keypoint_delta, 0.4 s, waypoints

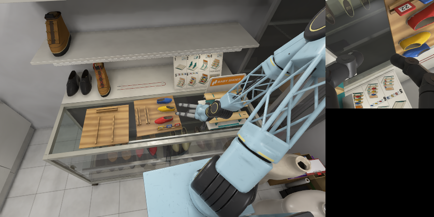R 210 835 563, -29 85 45, -91 -38 14, 45, tips 0 -40 175, 30 122 158, 0 28 177, -30 124 158. Base. Head -12 53. Camera 1870, 0 80 60, 100 0 0

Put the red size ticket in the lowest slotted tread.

R475514487492496507497504489t500503500i500503499m500505502r500502499
